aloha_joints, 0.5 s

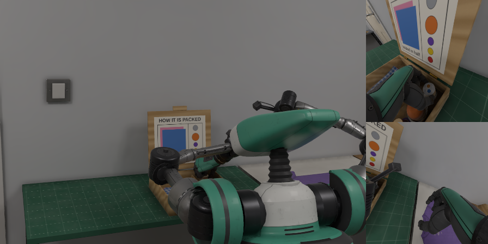R joints 152 57 -96 114 -95 95 -109, 542 -206 992, 1 1 -100, 96 -29 1, 31, tips 15 15 124, 15 78 125, 6 43 74, -10 40 66, -22 39 60. L joints 118 12 -92 85 53 -102 140, 662 -5 823, 37 -19 -91, -45 -89 0, 18, tips 15 -24 124, 15 -69 125, 7 -45 62, -10 -42 56, -22 -42 52. Torso joints 76. Base. Camera -776 644 1502, 90 -34 -28, -33 -94 8
[2.052, 0.204, -1.598, 1.485, 0.929, -1.777, 2.446, 0.19, 0.015, -0.024, 0.124, 0.015, -0.069, 0.125, 0.007, -0.045, 0.062, -0.010, -0.042, 0.056, -0.022, -0.042, 0.052, 2.661, 0.991, -1.681, 1.986, -1.650, 1.650, -1.905, 0.32, 0.015, 0.015, 0.124, 0.015, 0.078, 0.125, 0.006, 0.043, 0.074, -0.010, 0.040, 0.066, -0.022, 0.039, 0.060, 0.076, 0.000, 0.000, 0.000]

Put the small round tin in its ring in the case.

[2.052, 0.203, -1.625, 1.486, 0.936, -1.757, 2.465, 0.03, 0.016, -0.034, 0.122, 0.016, -0.059, 0.123, 0.007, -0.045, 0.063, -0.011, -0.042, 0.056, -0.021, -0.042, 0.051, 2.660, 0.991, -1.682, 1.986, -1.651, 1.649, -1.905, 0.31, 0.015, 0.016, 0.124, 0.015, 0.077, 0.125, 0.006, 0.044, 0.074, -0.010, 0.040, 0.065, -0.022, 0.040, 0.059, 0.076, 0.000, 0.000, 0.000]
